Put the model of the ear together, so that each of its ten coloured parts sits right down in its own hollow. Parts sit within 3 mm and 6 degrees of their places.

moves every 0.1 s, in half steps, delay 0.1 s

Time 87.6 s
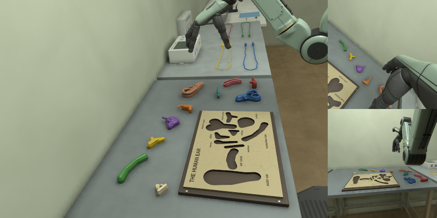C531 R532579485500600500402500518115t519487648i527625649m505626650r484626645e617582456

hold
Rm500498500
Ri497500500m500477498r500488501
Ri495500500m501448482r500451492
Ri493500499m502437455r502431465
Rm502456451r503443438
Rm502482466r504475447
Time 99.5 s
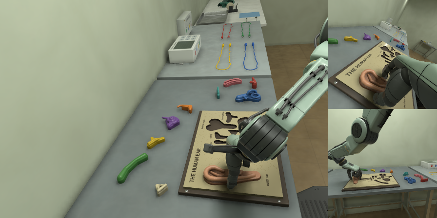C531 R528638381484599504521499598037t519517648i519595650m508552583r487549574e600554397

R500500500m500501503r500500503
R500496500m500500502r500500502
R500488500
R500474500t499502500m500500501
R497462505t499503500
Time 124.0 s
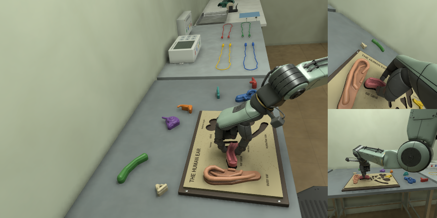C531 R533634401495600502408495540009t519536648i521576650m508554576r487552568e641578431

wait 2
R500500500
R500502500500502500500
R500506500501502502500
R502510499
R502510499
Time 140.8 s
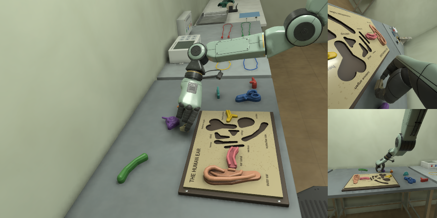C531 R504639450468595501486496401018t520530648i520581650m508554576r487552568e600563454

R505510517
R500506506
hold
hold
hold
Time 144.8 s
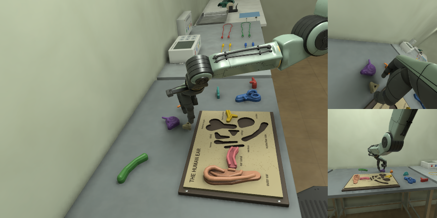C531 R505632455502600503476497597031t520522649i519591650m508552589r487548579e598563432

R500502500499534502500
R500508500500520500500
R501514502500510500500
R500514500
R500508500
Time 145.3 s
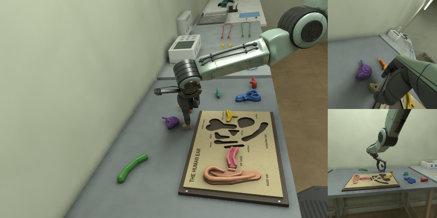C531 R505634455500600503510497599031t520522649i519591650m508552589r487548579e589557431

hold
R500502500
hold
hold
R502502499
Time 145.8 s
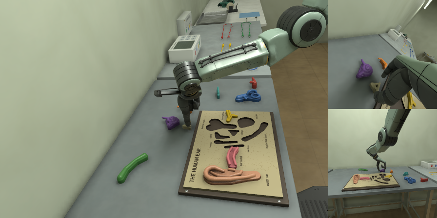C531 R505635456500600503511497599031t520522649i519591650m508552589r487548579e588556431

R504504499
R506512500
R506520500500498500500
R504522501
R502520501t500502500i500497500
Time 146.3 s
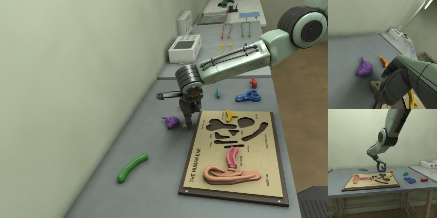C531 R506639456500600503510497599031t520522649i519591650m508552589r487548579e589557431

R502514501t500505500i500493500
Rt500508500i501491500
R500502500t500510500
Rt500509500i501493500
Rt500498500i500496500
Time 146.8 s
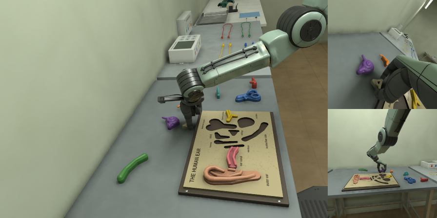C531 R506641456500600503510497599019t520529649i520583650m508552589r487548579e588556431

Rt500500499i500494498m500500499r500500499
R500500500t501505498i501491497m500500496r500500496
Rt501508498i501493498
Rt501509498m500500496r500500496
R500496500t501508499m500500496r500500497
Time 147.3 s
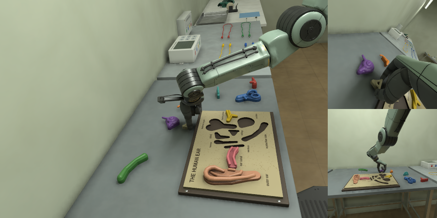C531 R506641456500600503510497599018t520529648i521579649m508552586r487548576e588556431

R500490500m500500496r500500497
R504478499500496500500m500500496r500501497
R509466495500492500500
R518466491500482500500m500500496r500501497
R525470487500474500500
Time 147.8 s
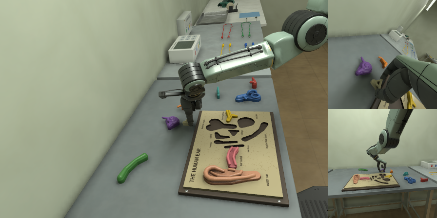C531 R507637455500600503507497600017t520529648i521580650m508552580r487549571e592560431

R533474484500470500500m500501497r500501497
R538478481500462500500
R543484477500456500500
R549490476501450502500m500501499r500501499
R556494472499442502500
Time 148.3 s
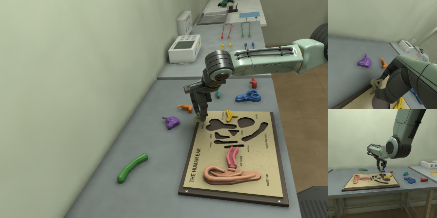C531 R517629450499600502470498595018t520529648i520580650m508553576r487551568e614572432

R562498468498438501500
R565500467501434502500
R566502467499434502500
R562502468498436501500
R556504472498442501500
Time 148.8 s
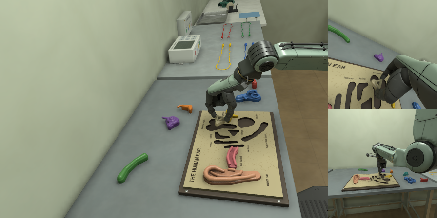C531 R535629441497600500421497561018t520529648i520580650m508554575r487551567e645579436

R545512477498452501500
R531518485498466501500
R518522491498480501500
R509520495498492501500
R502514499
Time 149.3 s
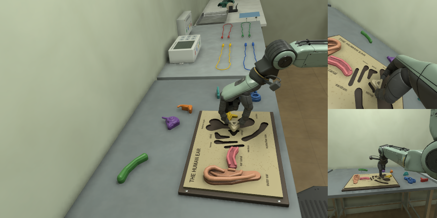C531 R544632436496600498405497530018t520529648i520580650m508554575r487551567e661579438

R500508500
hold
hold
R498500501499500498500
R498502499499502498500
R498506499
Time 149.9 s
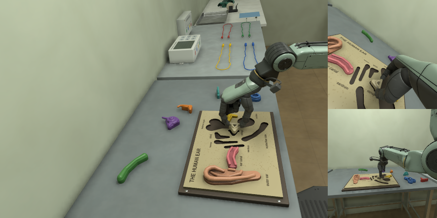C531 R544634436496600498405497530018t520529648i520580650m508554575r487551567e662579438

R498508499502502499500
R498510501
R500510500
R500508500
R500508500
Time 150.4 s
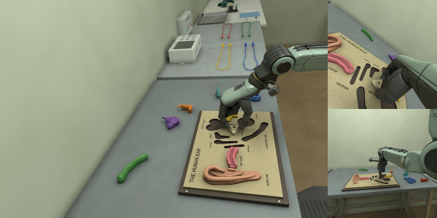C531 R543636435497600499405498532018t520529648i520580650m508554575r487551567e661579438

R500508500
R500506500
hold
hold
hold
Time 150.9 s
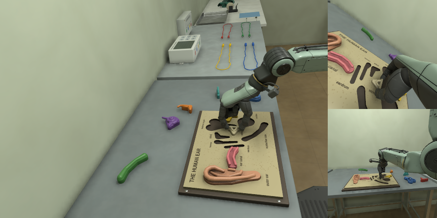C531 R543638436497600498405498532018t520530648i520580650m508554575r487551567e661579438

hold
R500500500t500504499i500497499
R500502500t499500500i500499500
Rt500499500i500501500
R500496500
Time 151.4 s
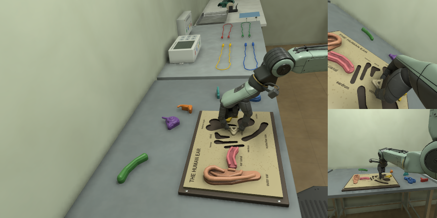C531 R543638435497600499405498532019t519529648i520581650m508554575r487551567e661579438

R501488502t501499500i500501500
R499480504500502500500t501500500i500499500
R502466520500510500500t500497500i500503500
R501456541500522500500t500494500i500507500m500499505r500498504
R501464570499536498500t500490500i500511500m500499507r500497507
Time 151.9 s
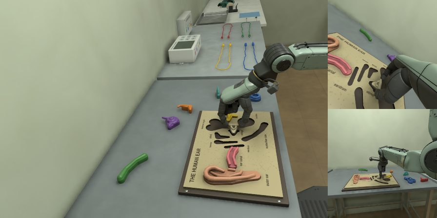C531 R543633438497600499406498535021t520528649i520582650m508554575r487551567e661579438

R500476596499548498500t500489500i500512500m500500507r500497508
R500488612502558499500t500489500i500512500m500500507r500499507
R501496620501562498500t500489500i500511500m500499506r500500505
R501500622501562498500i500508500m500499505
R501500622503564497500r500500502
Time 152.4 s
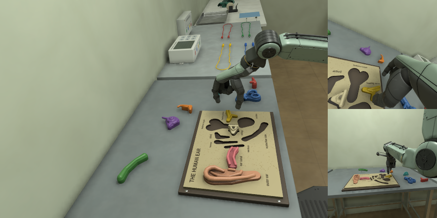C531 R544627464497600499432499573046t520512649i520601650m508553587r487548578e654579437

R501500622503564497500
R499500623504562499500
R500500618504560499500
R502500610501558498500
R500500589501548498500
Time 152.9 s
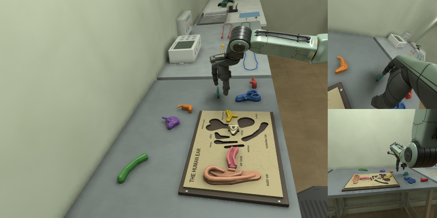C531 R544627497499600500485499599052t520508649i520605650m508552589r487548580e636578442

R500502566503534497500
R501508541504520499500
R501514518502510499500
R500512506
R498508501
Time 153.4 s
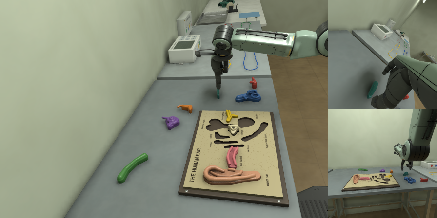C531 R544629513500600501514499599052t520508649i520605650m508552589r487548580e624574449

R500506500
hold
hold
hold
hold
R499504498
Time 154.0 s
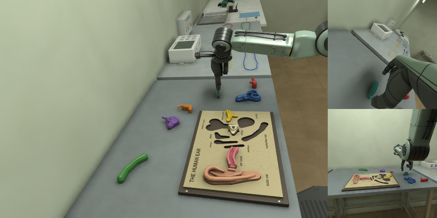C531 R544630514500600501514499599052t520508649i520605650m508552589r487548580e624574449

R499516498
R500528500
R500536500
R500538500
R500532500
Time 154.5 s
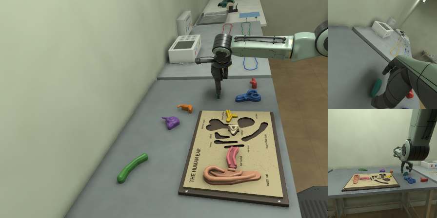C531 R544636514500600501514499599052t520508649i520605650m508552589r487548580e624574449

R500524500t500503500i500498500
R500516500t500507500i500494500
R500508500t500510500i500491500
Rt500510500i500490500
Rt500502500i500498500
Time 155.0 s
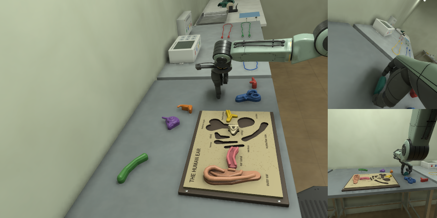C531 R544642514500600501514498599042t520514649i520599650m508552589r487548580e623574449

Rt500505500i500495500m500500498r500501497
Rt500506500i500493500m500500496r500500496
Rt500508499i500492499
Ri501492499m500500496r500500497
Rt501508499m500500496r500500497
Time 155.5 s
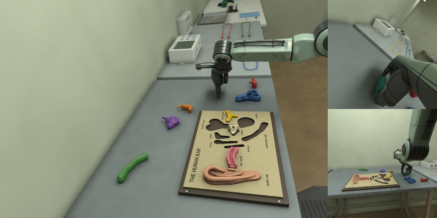C531 R544642514500600501514499599039t519516649i519596650m508552585r487548576e623574449

R499496498m500500496r500500497
R501490496500498500500m500500496r500501497
R499478482500492500500t500508500m500500496r500501497
R497464461500482500500
R496456433500468500500m500501497r500501497
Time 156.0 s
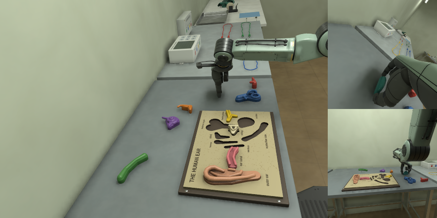C531 R544638511500600501509499600039t520516649i520596650m508552579r487549571e625575448

R497454407500456500500
R495452393500448500500
R493454388498444501500m500501499r500502499
R492462384498442501500
R494470383498442501500
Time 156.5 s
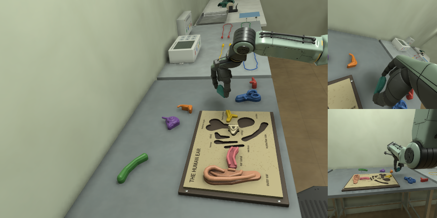C531 R543625484499600502464498593040t519516649i520596650m508554576r487551568e640578440

R494480383498442501500
R492490384498444501500
R492498384498444499500
R492504384498442499500
R492512384496442501500
